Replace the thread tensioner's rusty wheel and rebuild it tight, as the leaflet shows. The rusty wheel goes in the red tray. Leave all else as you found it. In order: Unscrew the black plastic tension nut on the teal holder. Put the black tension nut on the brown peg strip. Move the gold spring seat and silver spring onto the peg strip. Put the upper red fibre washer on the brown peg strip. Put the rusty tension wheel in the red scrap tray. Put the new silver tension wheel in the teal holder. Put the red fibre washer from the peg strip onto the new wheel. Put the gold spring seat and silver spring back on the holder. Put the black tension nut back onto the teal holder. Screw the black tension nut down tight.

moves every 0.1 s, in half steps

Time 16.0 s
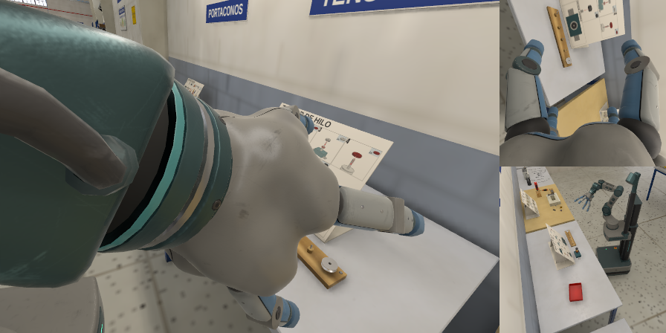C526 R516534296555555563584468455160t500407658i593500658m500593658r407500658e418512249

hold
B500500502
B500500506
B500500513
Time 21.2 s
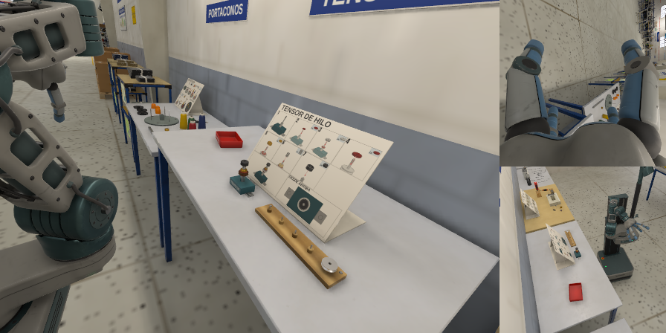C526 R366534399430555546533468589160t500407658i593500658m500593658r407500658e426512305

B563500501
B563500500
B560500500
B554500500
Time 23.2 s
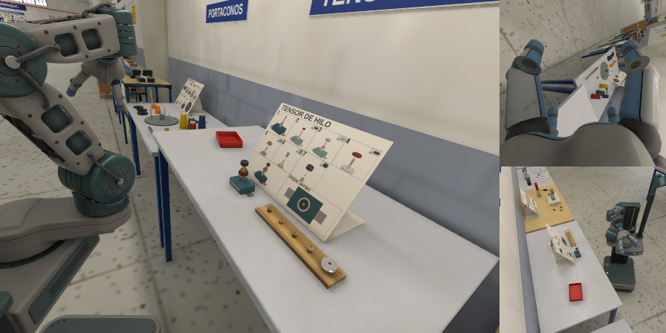C526 R386534442449555566561468573160t500407658i593500658m500593658r407500658e411512337

B500500423
B500500420
B500500418
B500500417
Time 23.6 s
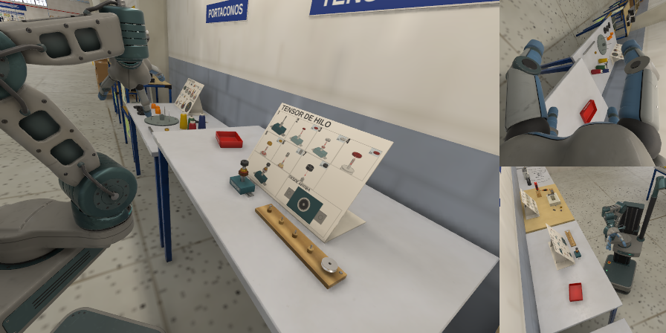C526 R416534438469555578578468554160t500407658i593500658m500593658r407500658e411512331

B500500417
B500500418
B500500419
B500500421
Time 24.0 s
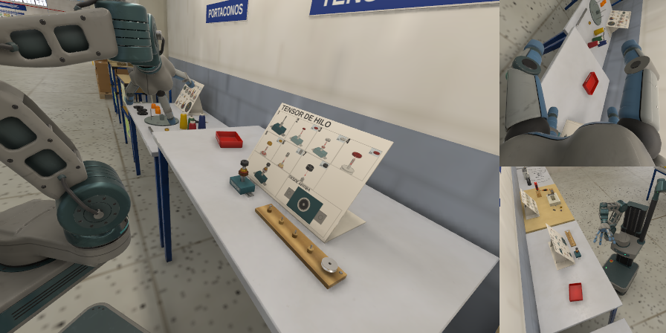C526 R437534429487555583588468535160t500407658i593500658m500593658r407500658e409512324

B500500424
B500500428
B500500433
B500500438
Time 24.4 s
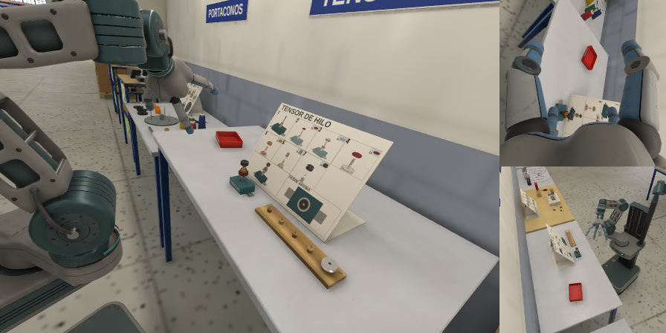C526 R459534413507555583594468513160t500407658i593500658m500593658r407500658e406512319

B500500444
B500500450
B500500457
B500500464
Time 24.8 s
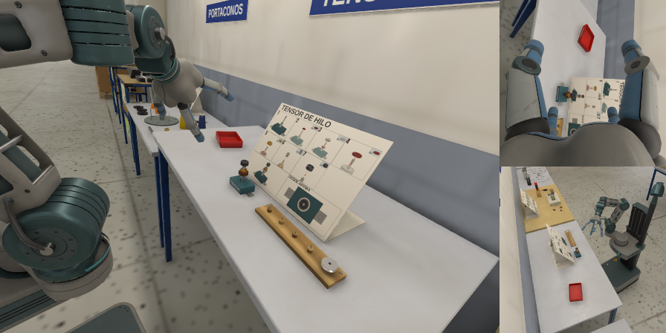C526 R469534401519555581595468499160t500407658i593500658m500593658r407500658e404512316

R499498503 B500500472
B500500479
B500500487
hold
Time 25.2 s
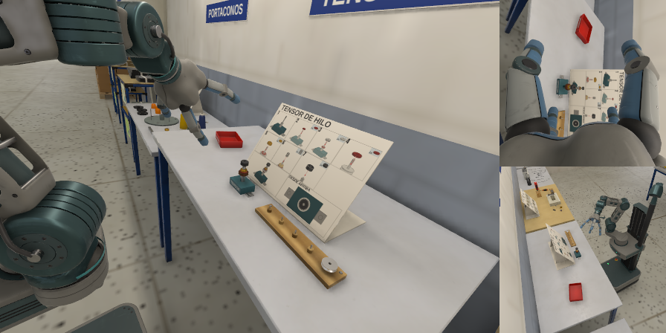C526 R473534397524555580595468494160t500407658i593500658m500593658r407500658e402512315

hold
hold
R503504503501506506500t500512500i488500500m500488500r512500500 B500500500
R509510505504512514500
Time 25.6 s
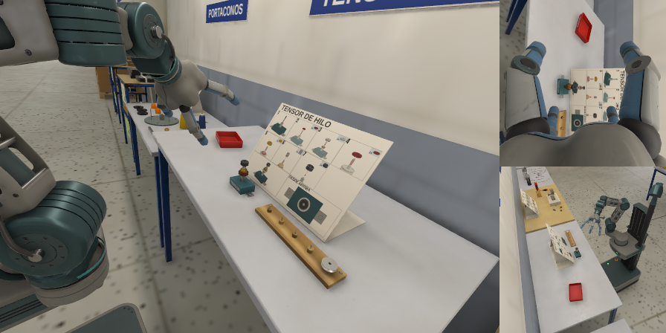C526 R473534397524555580595470492160t500410658i590500658m500590658r410500658e402512315

R518520510507524525500t500511499i489500499m500489499r511500499
R526528514511534534500t500510499i490500499m500490499r510500499
R531532519514540540500t500512500i489500500m500489500r511500500
R532532518513544543500t500512500i488500500m500488500r512500500
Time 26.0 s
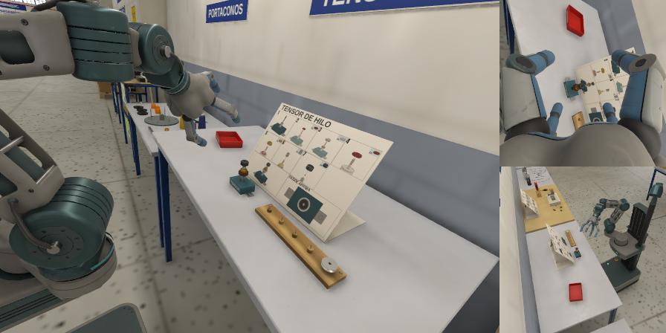C526 R479540401530555578594498465126t500429657i574500658m500574658r426500658e403513316

R532532516513546543500t500513500i488500500m500488500r512500500
R532532518510546542500t500512500i488500500m500488500r512500500
R533530520505548541500t500512500i488500500m500488500r512500500
R533528520503548540500t500512500i488500500m500488500r512500500
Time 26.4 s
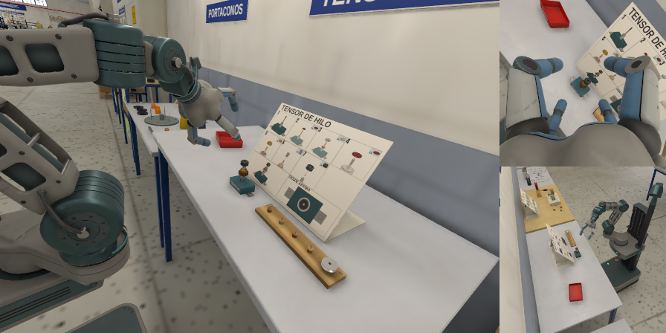C526 R486547404537562570572528437096t500444657i559500658m500559658r441500658e405514318

R533526520498548540500t500512500i488500500m500488500r512500500
R533522520494550540500t500512500i488500500m500488500r512500500
R534518522489550538500t500512500i488500500m500488500r512500500
R531516521486550537500t500512500i488500500m500488500r512500500
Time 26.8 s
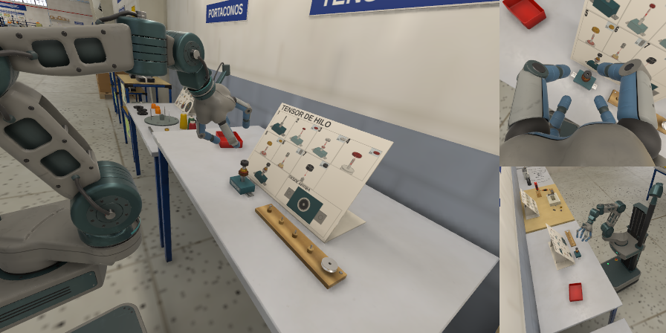C526 R494552408539576552535541415066t500460657i545500658m500545658r455500658e413512326

R533514520484550538500t500512500i487500500m500487500r513500500
R533514520481548537500t500507500i487500500m500487500r513500500
R534514522480548538500t500505500i489500500m500489500r511500500
R531516521479548536500t500503500i494500500m500494500r506500500
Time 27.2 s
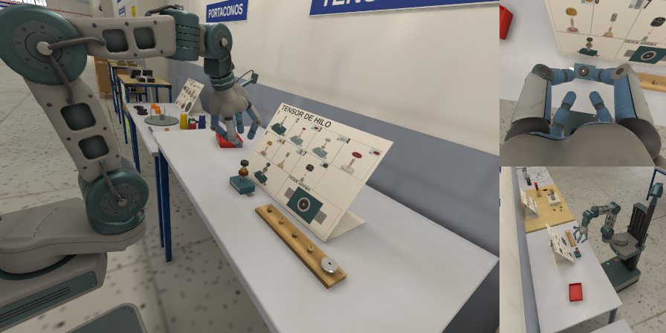C526 R500555412529591529491532406042t500470658i531500658m500531658r469500658e426506343

R531522521479548536500t500504499i496500498m500496498r504500498
R531530519479546536500t500508497i490500496m500490496r510500496
R532544516477544537500t500501500i499500500m500499500r501500500
R528554514478538534500t500498501
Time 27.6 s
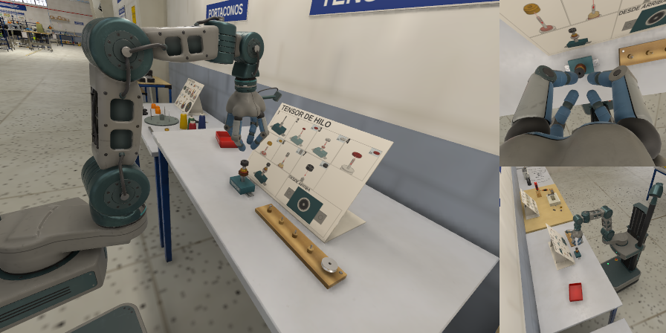C526 R506563415509599506454510412032t500474656i525500656m500525656r475500656e443505363

R518550511484524523500i504500502m500504502r496500502
R509538505491510513500
R500518500
hold
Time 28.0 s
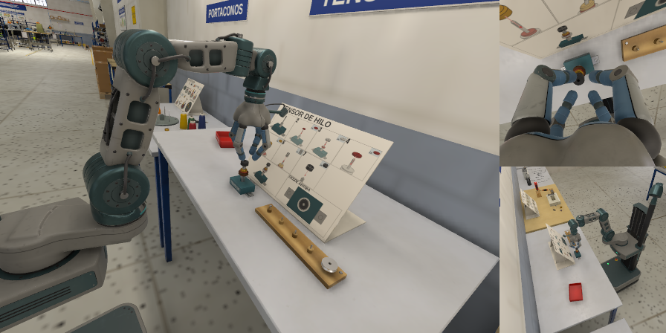C526 R507570416500600500447500415037t500472657i528500657m500528657r472500657e451508371

hold
R500500500
hold
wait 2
R499508503500502500500
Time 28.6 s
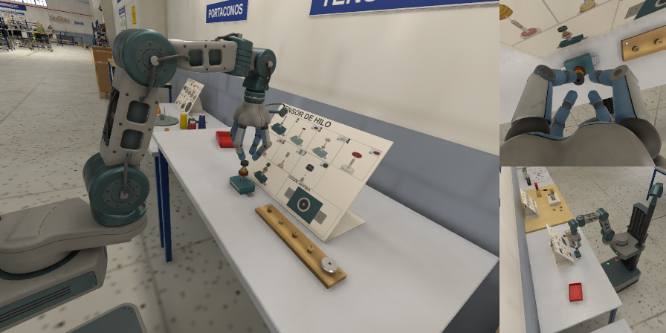C526 R507570416500600500447500415037t500472657i528500657m500528657r472500657e451508371

R497518503500506500500
R496530506500510500500
R494534507500512500500
R494530507500510500500
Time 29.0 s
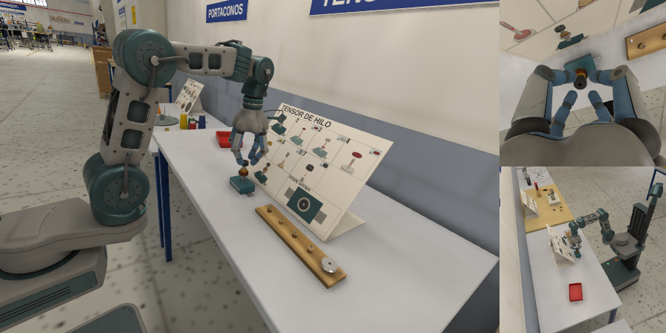C526 R507575417500600500442500419037t500472657i528500657m500528657r472500657e451508371

R496522506500508500500
R499512503
hold
hold
hold
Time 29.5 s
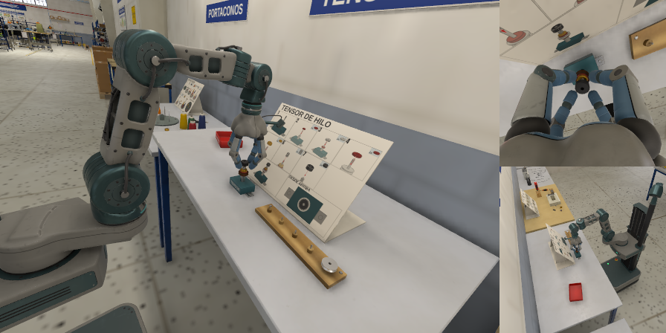C526 R506578418500600500439500421037t500472657i528500657m500528657r472500657e451508372

hold
Rt500504500i495500500m500495500r505500500
R501500502
Rt500505500i495500500m500495500r505500500
Rt500505500i496500500m500496500r504500500
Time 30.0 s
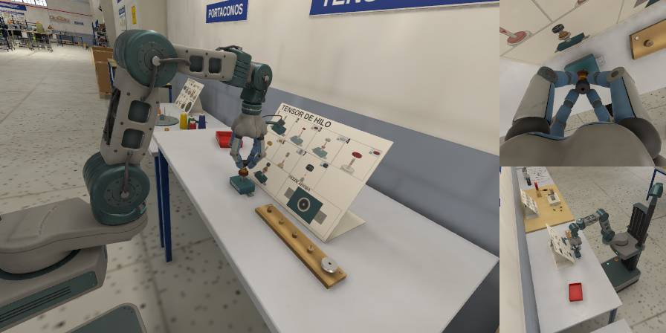C526 R506579418500600500439500421028t500477657i523500657m500523657r477500657e451508372

R500500500500496500500t500505497i491500496m500491496r509500496
R500500500500488500500t500512494i480500490m500480490r520500490
R500500500500468500500t500508496i486500493m500486493r514500493
R500498500502444499500t500509496i484500492m500483492r517500492
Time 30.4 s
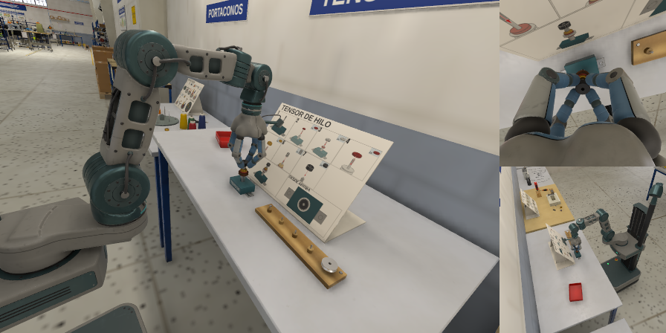C526 R506579418500600500453500412022t500480656i520500656m500521657r480500656e451508372

R500498500502418499500t500512494i479500488m500478488r522500488e509502485
R500498500500398500500t500513493i477500487m500477487r523500487
R500498500500392500500t500513494i478500488
R500498500500392500500
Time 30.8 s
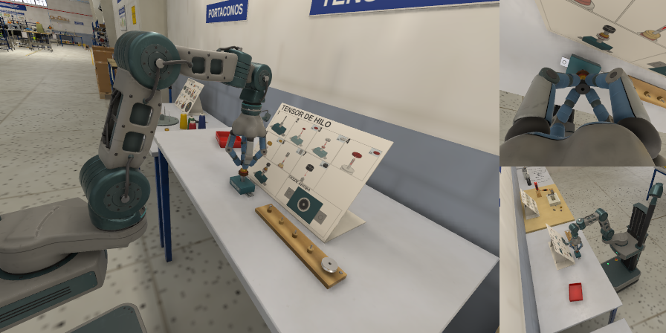C526 R506579418500600500523500403021t500481655i520500656m500520656r480500656e453509370

R500498500500390500500i478500488
R500498500500390500500
R500498500500390500500
R500498500500392500500
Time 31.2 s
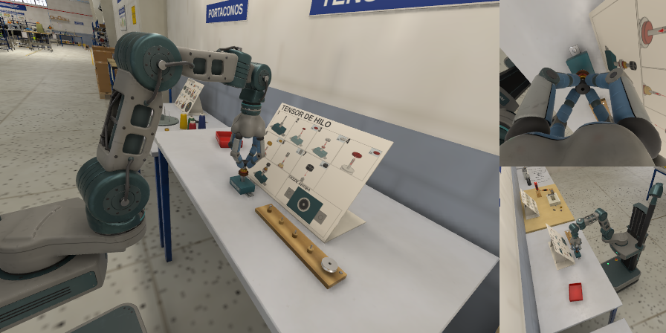C526 R506579418500600500587499450021t500480656i519500656m500520656r480500656e454509368

R502498499500392500500t500512494i479500489m500479488r521500488e512506488
R502498499501392502500
R502498499501392502500
R500498500500392500500
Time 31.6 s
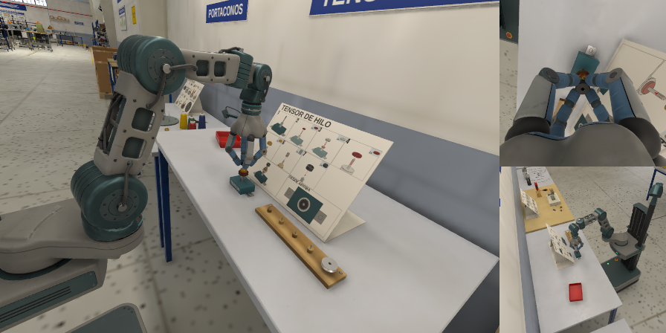C526 R506579418500600500596500527021t500480656i520500656m500520656r480500656e456510366

R500498500500390500500
R502498499500390500500
R500498500500392500500
R500498500500392500500t500511495i480500489m500480489r521500489
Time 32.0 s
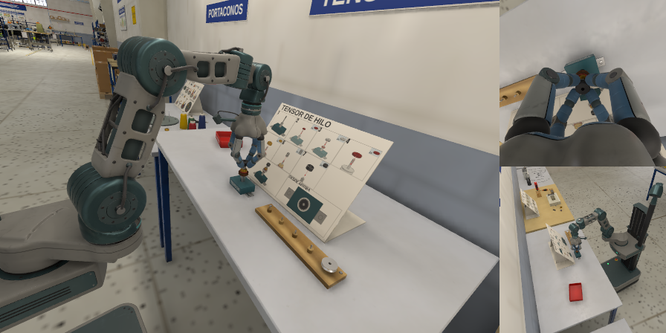C526 R506579418500600500547500588021t500480656i520500656m500520656r480500656e457511365

R500498500500392500500
R500498500500392500500
R500498500500392500500
R500498500500390500500
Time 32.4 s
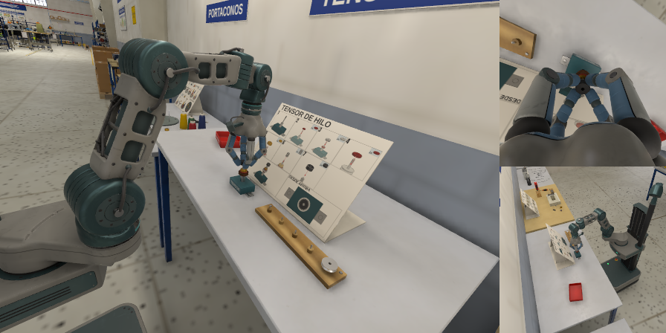C526 R506579418500600500470500595021t500480656i520500656m500520656r480500656e458511364

R500498500500390500500
R500498500500392500500
R500498500500392500500
R500498500502392499500
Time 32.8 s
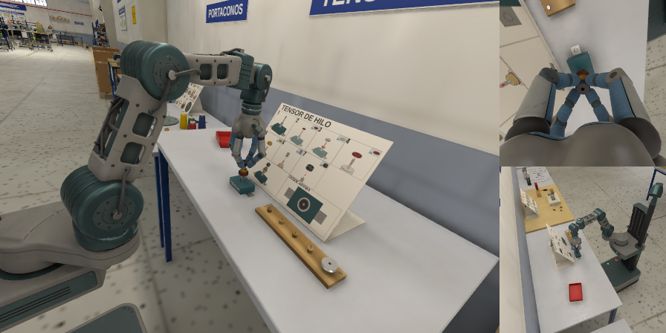C526 R506579418500600500415500553021t500480656i520500656m500520656r480500656e458512364

R500498500502390499500
R500498500500390500500
R500498500499392498500
R500498500500400500500e505508496
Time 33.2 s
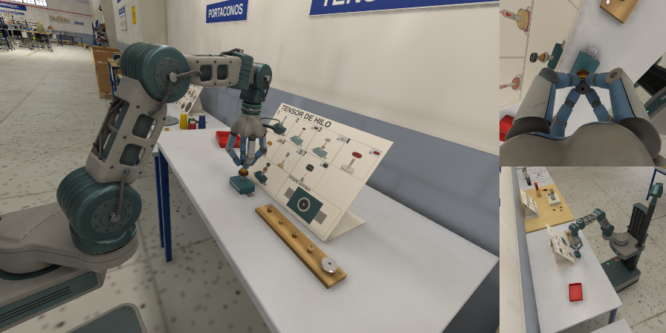C526 R506579418500600500406500467021t500480656i520500656m500520656r480500656e459513364

R500498500500436500500
R500498500500476500500
hold
Rt500510495m500480490r520499489
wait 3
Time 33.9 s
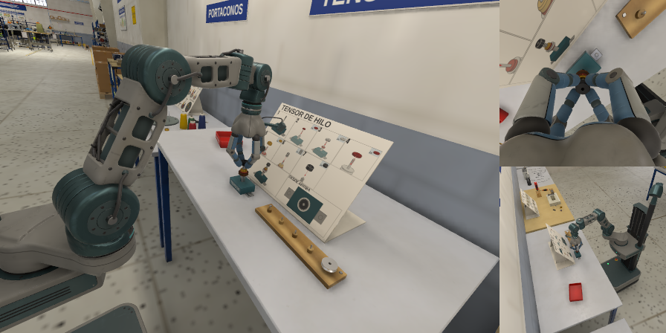C526 R506579418500600500414500450021t500480656i520500656m500520656r480500656e459514363

R500496500
hold
Ri481499490m500481490r520499490
hold
Ri481499490r519499490
Rt500505498i490500495m500490495r510500495
Rt500499500i499500500m500499500r500500499
R500496500500512500500t500498500i502500500m500502500r498500500
R500498500500534500500t500496500i504500500m500504500r496500500
R500500500500560500500t500494500i506500500m500506500r494500500
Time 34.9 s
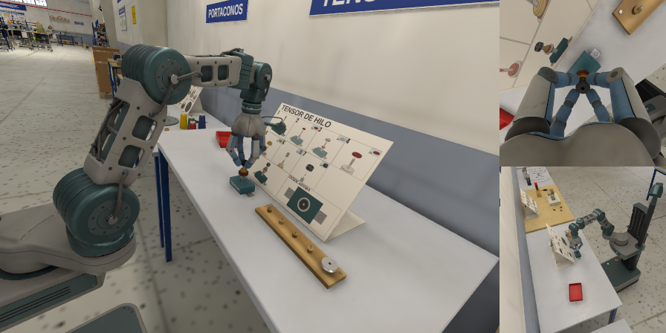C526 R506578418500600500410500456025t500478656i522500657m500522657r478500657e459514363

R500500500500588500500t500495501i506500500m500506500r494500500
R500500500500604500500t500496501
R500500500500610500500
R499500498500610500500i501500501r499500501
